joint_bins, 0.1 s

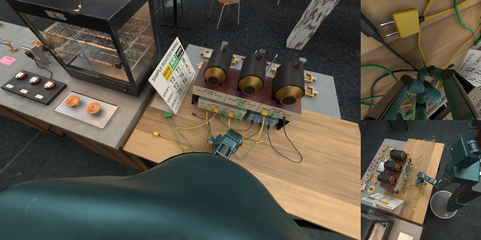R joints 18 7 85 -2 -94 -61, 468 -50 24, 46 41 -79, 59 53 61, 12, tips 0 29 104, 6 3 148, -6 3 148. Torso joints 833. Base. Head 19 60. Camera 93 22 851, 47 16 -87, 33 -94 0

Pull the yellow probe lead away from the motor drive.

129 127 130 128 127 128 18 128 129 129 128 128 128 128 128 128 128 128 128 128 128 128
